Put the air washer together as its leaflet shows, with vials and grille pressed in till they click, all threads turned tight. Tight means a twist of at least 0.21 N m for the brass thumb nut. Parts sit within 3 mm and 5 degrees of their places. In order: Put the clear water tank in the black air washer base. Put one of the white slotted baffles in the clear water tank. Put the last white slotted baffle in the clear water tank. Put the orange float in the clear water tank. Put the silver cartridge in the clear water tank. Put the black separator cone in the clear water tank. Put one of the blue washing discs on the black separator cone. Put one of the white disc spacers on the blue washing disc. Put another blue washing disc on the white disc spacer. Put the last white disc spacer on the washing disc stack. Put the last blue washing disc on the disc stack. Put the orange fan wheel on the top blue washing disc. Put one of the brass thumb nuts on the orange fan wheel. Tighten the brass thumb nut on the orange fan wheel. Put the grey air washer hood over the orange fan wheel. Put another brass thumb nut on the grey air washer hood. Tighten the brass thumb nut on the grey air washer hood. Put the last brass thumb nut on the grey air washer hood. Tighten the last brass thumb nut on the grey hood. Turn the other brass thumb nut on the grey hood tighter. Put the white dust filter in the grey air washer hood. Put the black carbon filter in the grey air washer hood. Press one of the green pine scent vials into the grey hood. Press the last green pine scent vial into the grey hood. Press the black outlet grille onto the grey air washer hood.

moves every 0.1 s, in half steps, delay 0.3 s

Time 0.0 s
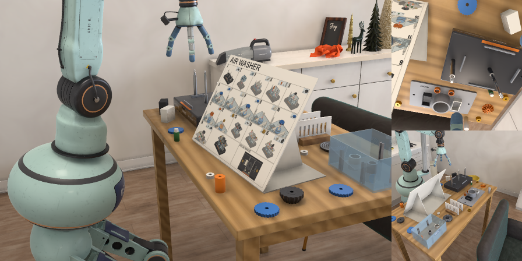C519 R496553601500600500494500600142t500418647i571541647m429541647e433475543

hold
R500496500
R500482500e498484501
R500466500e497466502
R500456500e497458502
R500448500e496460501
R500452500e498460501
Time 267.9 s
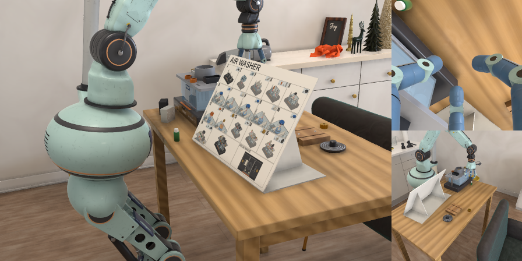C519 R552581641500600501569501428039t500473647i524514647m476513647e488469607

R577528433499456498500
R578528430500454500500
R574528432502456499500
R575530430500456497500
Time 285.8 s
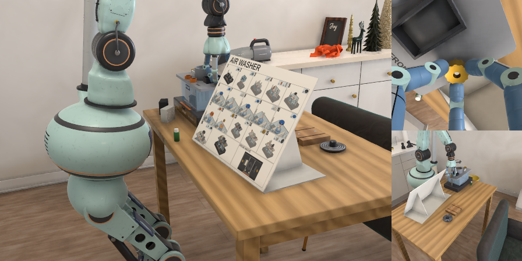C519 R517578612500600500565500424021t500481646i516510646m484509646e460453591

R501498502500616500500
R500500500500618500500
R500500500500616500500
R500498500500610500500
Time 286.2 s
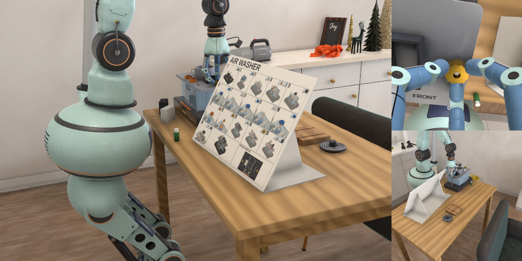C519 R517578612500600500482500402021t500481646i516510646m484509646e460453590

R500498500500568500500
hold
hold
hold
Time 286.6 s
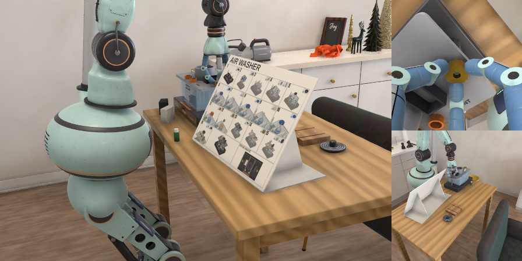C519 R517578612500600500417500445021t500481646i516510646m484509646e460453590

hold
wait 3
R500498500500496500500t500506497i492495496m508495496
R500496500500490500500t500501500i499500500m501500500
R500496500500476500500t500498500i502501500m498501500
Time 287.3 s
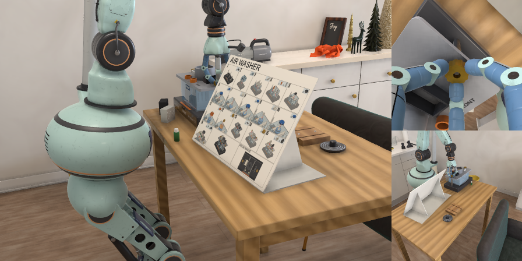C519 R517578612500600500415500448021t500481646i516510646m484509646e460453590

R500494500500458500500t500496500i503502500m497502500
R500494500500426500500i503501499
R500496500500398500500m498502500
R500498500500386500500t500499500i502501500m498502500
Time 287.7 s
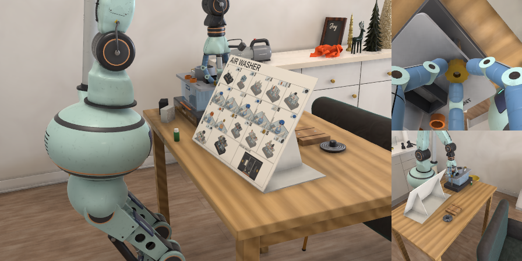C519 R517577612500600500426500433027t500479646i518511647m481510647e460453590

R500500500500384500500t500499500
R500500500500382500500t500499500
R500500500500384500500
R500500500500384500500t500499500i501500500
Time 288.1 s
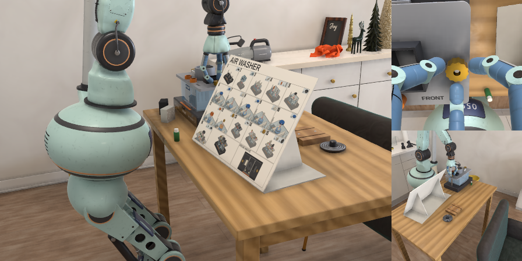C519 R517577612500600500486500401031t500476646i520512646m479512647e459453590

R500500500500384500500
R500500500500384500500
R500500500500382500500
R500500500500384500500
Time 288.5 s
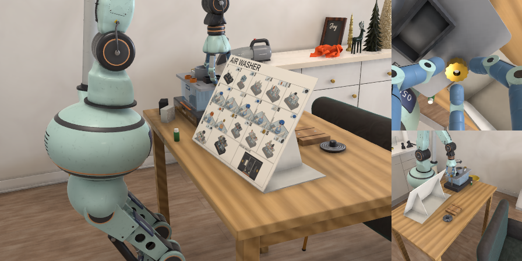C519 R517577612500600500567500426033t500475646i521513646m479512647e459453590

R500500500500382500500
R500500500500384500500
R500500500500384500500
R500500500500382500500
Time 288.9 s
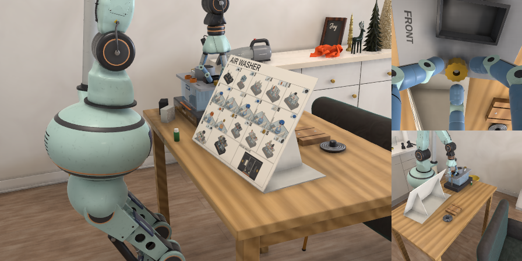C519 R517577612500600500599500516034t500475646i522512646m479512647e459453590

R500500500500384500500
R500500500499384498500
R500500500499380498500
R500500500500384500500
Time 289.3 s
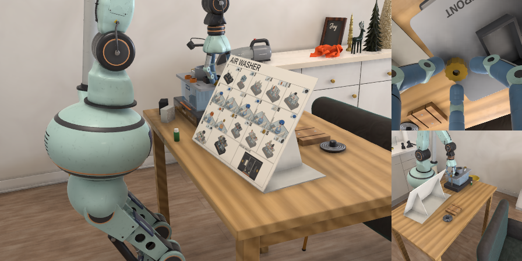C519 R517577612500600501552500585034t500475646i522512646m479512647e459453590

R500500500498382501500
R500500500499382498500
R500500500500382500500
R500502500500382500500
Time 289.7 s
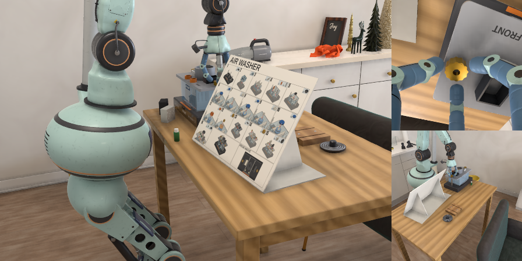C519 R517577612500600500467500594034t500475646i522512646m479512647e459453590

R500504500500384500500
R500504500499382498500
R500504500499390498500
R500502500500432500500
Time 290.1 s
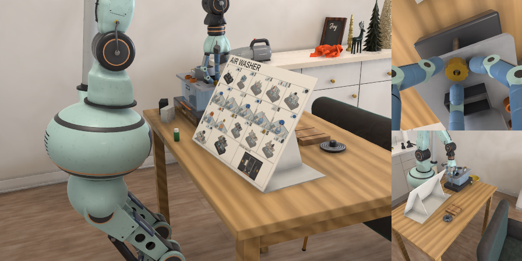C519 R517577612500600500406500535034t500475646i522512646m479512647e460453590

R500502500500474500500
hold
hold
R500500500500506500500t500504500i496498500m504497500
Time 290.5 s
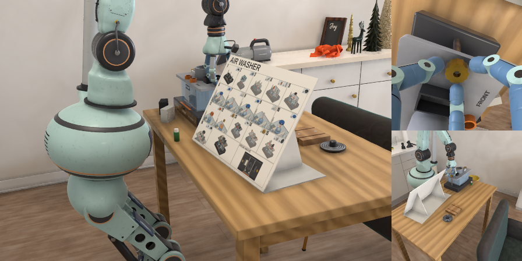C519 R517578612500600500401500483034t500475646i522512646m479512647e460453590

R500500500500512500500
R500500500500524500500t500504500i496498500m504497500
R500500500500542500500t500504500i496498500m505498500
R500500500500574500500t500504500i496498500m505498500
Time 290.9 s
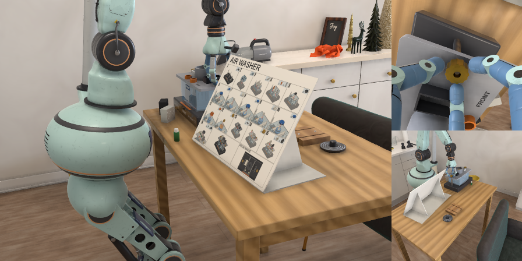C519 R517578612500600500401500485030t500477646i520512646m480511647e460453590

R500500500500602500500t500501500i499499499m502499499
R500500500500614500500t500505497i492496496m507494495
R500500500500616500500t500510495i486493493m513491492
R500500500500620500500t500513494i483492491m516489491
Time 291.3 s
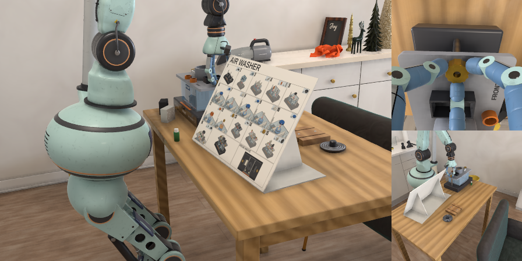C519 R517578612500600500404500528024t500480647i518510647m483511648e460453590

R500500500500618500500
R500498500502616499500
R500498500502616499500
R500500500501616502500
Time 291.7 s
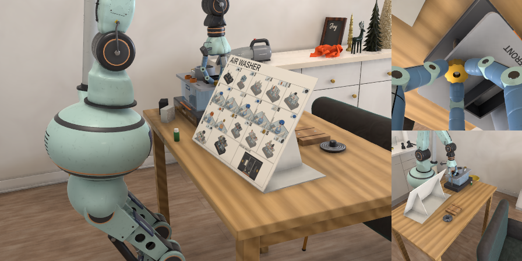C519 R517578612500600499471501596022t500481646i517509646m484509646e460453591

R500500500501618502500
R500498500500618500500
R498498501500618500500
R498500501500618500500
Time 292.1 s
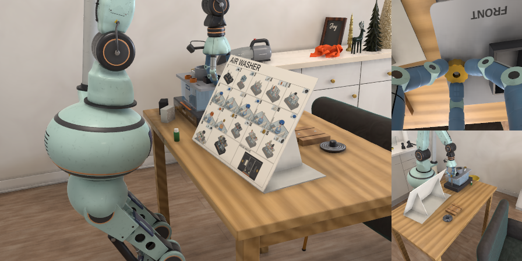C519 R517578612500600500544500590022t500481646i517509646m484509646e460453591

R500500500500616500500
R500498500502618499500
R500498500502618499500
R500500500500618500500
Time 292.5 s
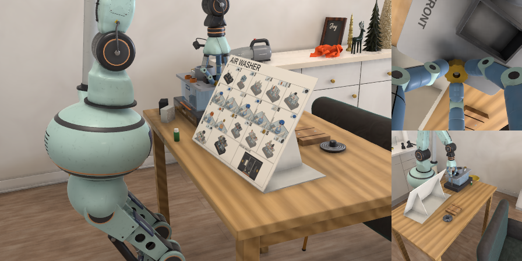C519 R517578612500600499597500523022t500481646i516510646m484509646e460453591

R498500501500616500500
R498498501502618499500
R500498500502618499500
R500500500500616500500
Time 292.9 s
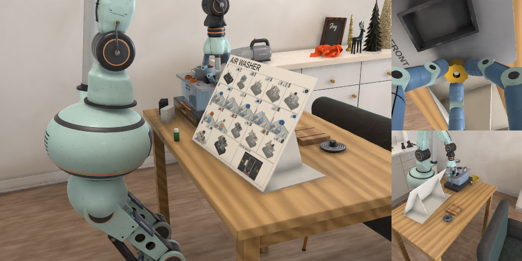C519 R517578612500600500580500440022t500481646i516510646m484509646e460453591

R501500502500618500500
R500498500500618500500
R500498500500616500500
R500500500500618500500
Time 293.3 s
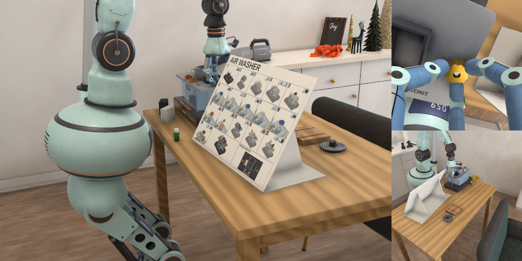C519 R517578612500600500493500400022t500481646i516510646m484509646e460453591

R500500500500608500500
R500498500500570500500
R500498500500526500500
hold
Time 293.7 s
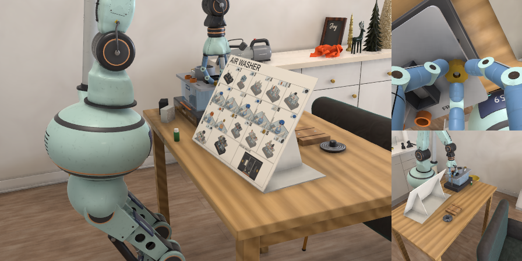C519 R517578612500600500427500432022t500481646i516510646m484509646e460453591

hold
R500500500500496500500t500509496i489494495m512492494
R500498500500490500500t500503499i496498498m504497498
R500496500500476500500t500499500i501500500m499501500
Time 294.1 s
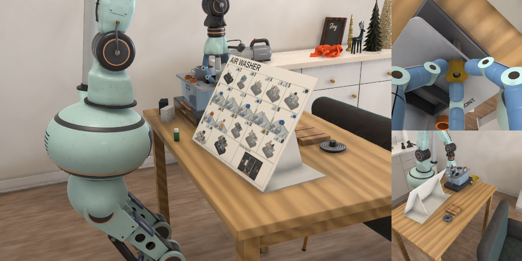C519 R517578612500600500414500448022t500481646i516510646m484509646e460453591

R500496500500456500500t500497500i503501500m498502500
R500494500500426500500t500496500i504501500m497502500
R500496500500398500500
R500498500500386500500i501501500m497502500
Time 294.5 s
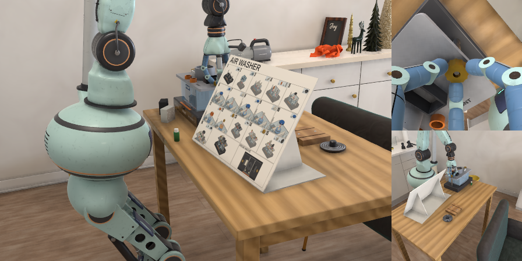C519 R517578612500600500422500437025t500480646i517511646m482510647e460453590

R500500500500384500500i501501500
R500500500500382500500t500499500
R500500500500382500500
R500500500500382500500
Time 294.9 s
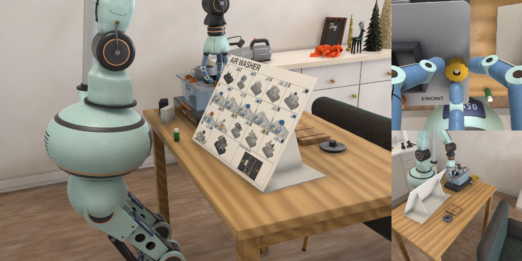C519 R517577612500600500497500400032t500476646i520512646m479512647e460453590

R500500500500384500500i501500500
R500500500500384500500
R500500500500384500500
R500500500500382500500
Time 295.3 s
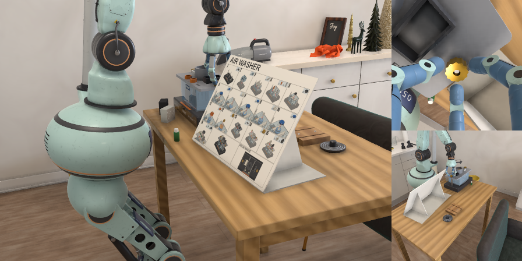C519 R517577612500600500568500427033t500475646i521512646m478512647e459453590

R500500500500384500500
R500500500500384500500
R500500500500384500500
R500500500500384500500
